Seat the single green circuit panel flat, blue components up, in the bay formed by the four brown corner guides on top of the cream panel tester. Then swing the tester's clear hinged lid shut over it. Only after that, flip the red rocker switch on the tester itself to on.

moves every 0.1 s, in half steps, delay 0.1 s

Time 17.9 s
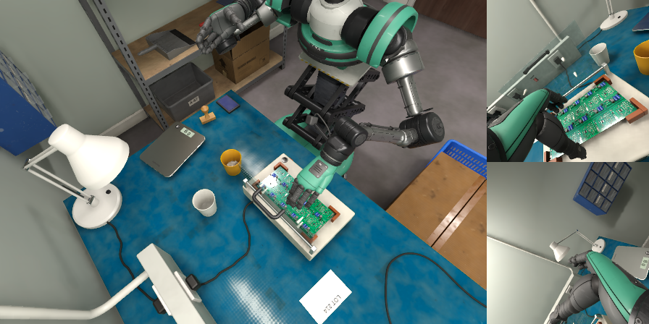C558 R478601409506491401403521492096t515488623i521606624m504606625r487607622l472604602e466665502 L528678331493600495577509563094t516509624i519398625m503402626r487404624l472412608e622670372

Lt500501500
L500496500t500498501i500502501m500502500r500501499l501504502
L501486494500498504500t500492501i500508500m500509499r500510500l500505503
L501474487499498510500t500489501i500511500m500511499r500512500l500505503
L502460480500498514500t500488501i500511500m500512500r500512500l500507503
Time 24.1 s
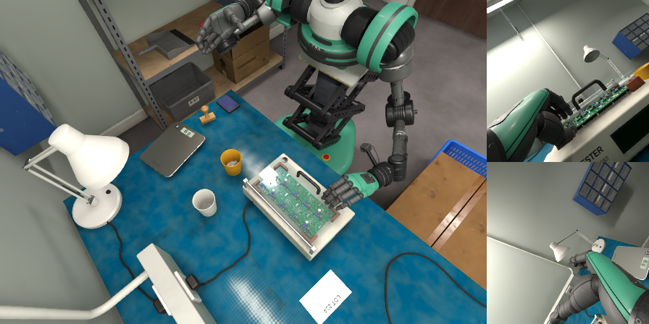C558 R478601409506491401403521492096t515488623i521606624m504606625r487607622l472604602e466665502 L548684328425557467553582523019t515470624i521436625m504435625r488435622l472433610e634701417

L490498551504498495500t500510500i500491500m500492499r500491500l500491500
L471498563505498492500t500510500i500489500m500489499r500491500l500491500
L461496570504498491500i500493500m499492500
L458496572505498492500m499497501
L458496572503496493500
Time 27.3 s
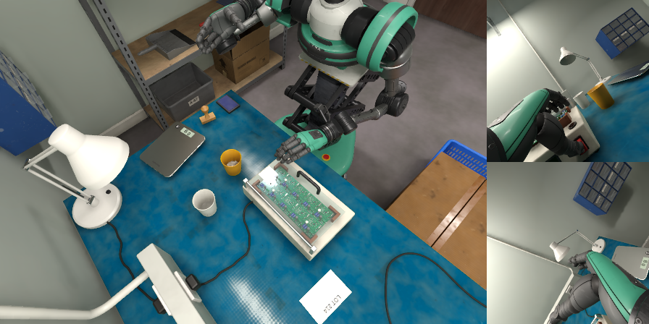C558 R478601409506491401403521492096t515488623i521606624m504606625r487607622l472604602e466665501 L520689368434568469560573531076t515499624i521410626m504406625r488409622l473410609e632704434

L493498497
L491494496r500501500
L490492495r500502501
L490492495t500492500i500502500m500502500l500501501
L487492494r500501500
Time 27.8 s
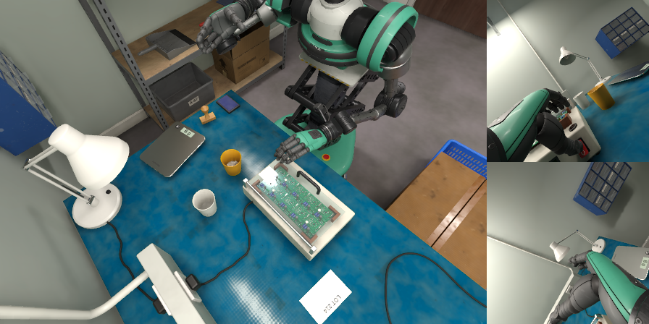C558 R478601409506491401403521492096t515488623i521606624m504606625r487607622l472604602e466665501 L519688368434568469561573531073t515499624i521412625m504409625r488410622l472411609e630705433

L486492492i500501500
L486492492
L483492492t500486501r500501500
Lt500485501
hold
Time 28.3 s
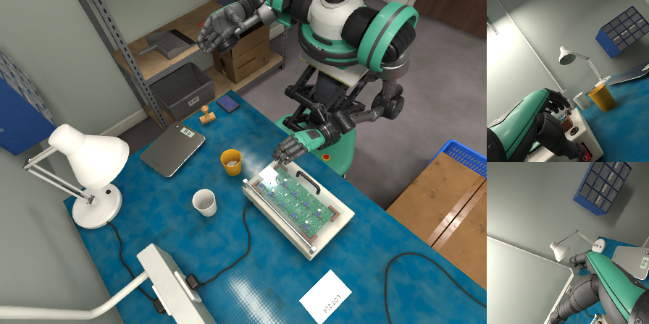C558 R479601409506491401403521492096t515488623i521606624m504606625r487607622l472604602e466665501 L517687367435569469562572532078t515505624i521414625m504410625r488412622l472412610e627706431

Lr500501500
hold
hold
L503496501t499488501i500497500m500498500r500498500l500497499
L513496509498502504500t499494501i500493500m500495500r500493500l500493497
L516492525498508504500t499500501i500490500m500493500r500490500l500491496
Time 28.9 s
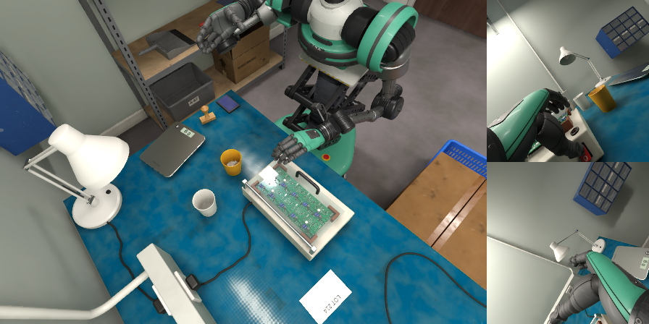C558 R478601409506491401403521492096t515488623i521606624m504606625r487607622l472604602e466665502 L517686367434569469561573531075t516501624i521412625m504409625r488412622l472411609e627706431

L517484541497518507500t500505500r500492500l500493497
L513474554497526507500e564470466
L506470558495532508500e562464451
L500470557495534508500e555460441
L499472550497530507500e550456437
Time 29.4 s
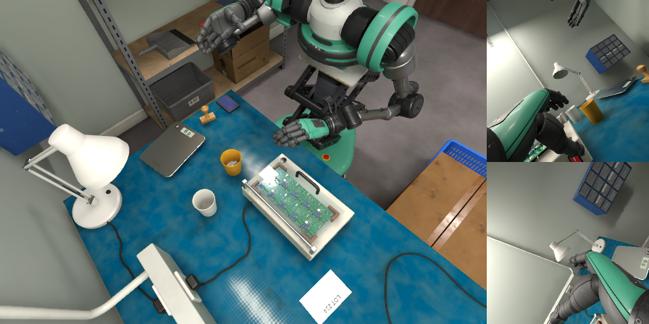C558 R478601409506491401403521492096t515488623i521606624m504606625r487607622l472604602e466665501 L520681380426564481562577517085t515503624i521403625m504403625r488402622l472402606e640700426

L500478540499524506500e536462449
L499484529499516503500e522474464
L500492514499508503500e510488482
Le503496493
hold
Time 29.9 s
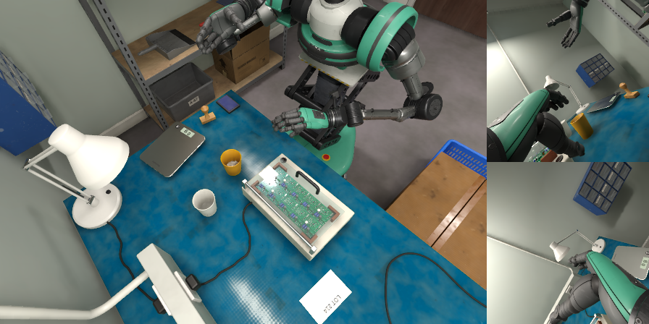C558 R478602409506491401403521492096t515488623i521606624m504606625r487607622l472604602e466665502 L520677388421561492561579506085t515503624i521403625m504403625r488402622l472402606e649692415

hold
hold
hold
hold
hold
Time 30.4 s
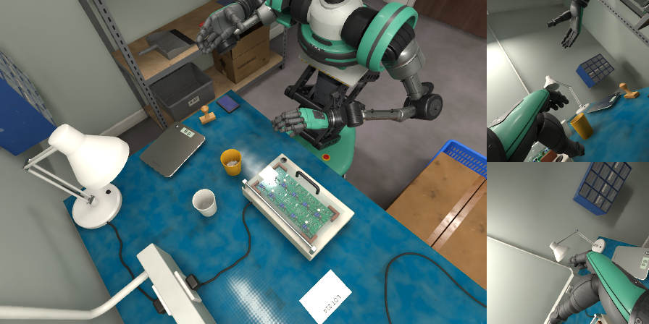C558 R478601409506491401403521492096t515488623i521606624m504606625r487607622l472604602e466665501 L520677388421561492561579506085t515503624i521403625m504403625r488402622l472402606e649692415

hold
hold
hold
hold
hold
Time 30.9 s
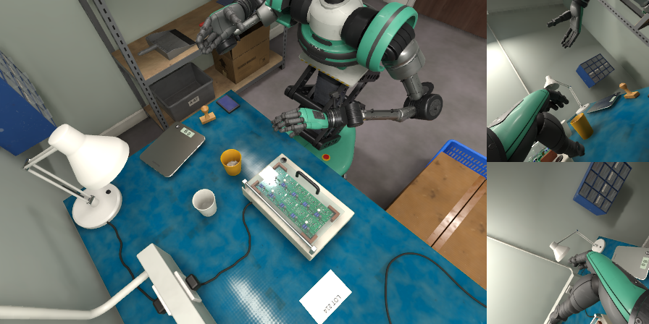C558 R478601409506491401403521492096t515488623i521606624m504606625r487607622l472604602e466665501 L520677388421561492561579506085t515503624i521403625m504403625r488402622l472402606e649692415

done
